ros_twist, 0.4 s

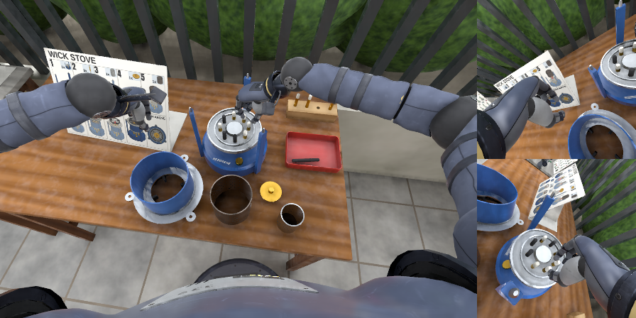R 575 -76 188, 1 2 -100, 57 82 2, 11, tips 15 28 124, 15 66 126, 6 43 74, -10 40 66, -22 39 59. L 528 200 255, -1 0 -100, -100 0 1, 12, tips 15 -28 124, 15 -66 125, 6 -44 74, -10 -40 66, -21 -39 60. Base. Head -5 60. Camera 117 -6 737, 50 -4 -87, -9 -100 0

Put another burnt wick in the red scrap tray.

right_twist: {linear: {x: -0.065, y: 0.070, z: 0.039}, angular: {x: -0.03, y: 0.02, z: -0.60}}
right_gripper: {position: 0.011}
right_thumb: {thumb_x: 0.000, thumb_y: 0.000, thumb_z: 0.000}
right_index: {index_x: 0.000, index_y: 0.000, index_z: 0.000}
right_middle: {middle_x: 0.000, middle_y: 0.000, middle_z: 0.000}
right_ring: {ring_x: 0.000, ring_y: 0.000, ring_z: 0.000}
right_little: {little_x: 0.000, little_y: 0.000, little_z: 0.000}
left_twist: {linear: {x: 0.000, y: 0.000, z: 0.000}, angular: {x: 0.00, y: 0.00, z: 0.00}}
left_gripper: {position: 0.012}
left_thumb: {thumb_x: 0.000, thumb_y: 0.000, thumb_z: 0.000}
left_index: {index_x: 0.000, index_y: 0.000, index_z: 0.000}
left_middle: {middle_x: 0.000, middle_y: 0.000, middle_z: 0.000}
left_ring: {ring_x: 0.000, ring_y: 0.000, ring_z: 0.000}
left_little: {little_x: 0.000, little_y: 0.000, little_z: 0.000}
cmd_vel: {linear: {x: 0.000, y: 0.000}, angular: {z: 0.000}}
head: {pan: 0.00, tilt: 0.00}
